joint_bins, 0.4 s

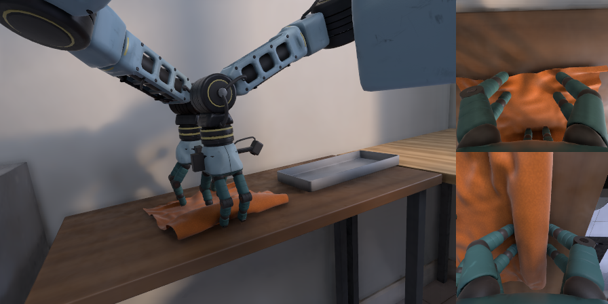R joints 91 -10 -116 76 -83 65 89, 395 109 15, 0 0 -100, -100 8 0, 44, tips 19 -32 130, 19 28 130, -19 28 130, -19 -30 130. L joints 89 24 -113 80 -91 64 -41, 534 102 16, 9 -2 -100, -15 -99 0, 72, tips 19 44 131, 19 -44 131, -19 -44 131, -19 45 131. Torso joints 639. Base. Camera -17 326 216, 85 -49 -18, -51 -85 -11

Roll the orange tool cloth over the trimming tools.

128 128 128 128 128 128 128 86 128 129 128 128 130 129 128 130 129 128 126 129 128 128 128 128 128 128 128 166 128 128 128 128 128 128 128 128 128 128 127 128 128 128 128 128
